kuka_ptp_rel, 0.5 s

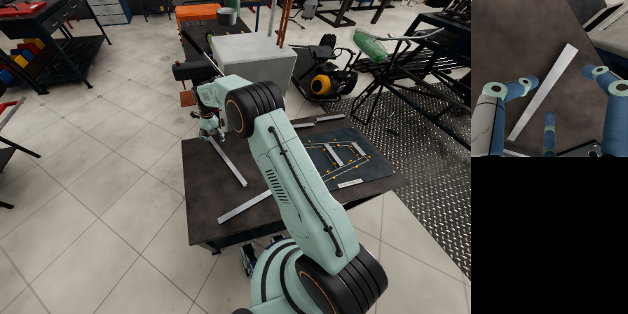R joints -16 50 64 -3 59 88, 600 176 889, 0 0 -100, 33 -94 0, 80, tips 0 -27 146, 50 29 147, -50 29 147. Torso joints 272. Base. Camera 42 192 1510, 54 -14 -83, -25 -97 0

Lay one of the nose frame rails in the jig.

PTP_REL {A1 0.87, A2 -10.32, A3 24.50, A4 -0.78, A5 -14.51, A6 0.18}
GRIP(79.8)
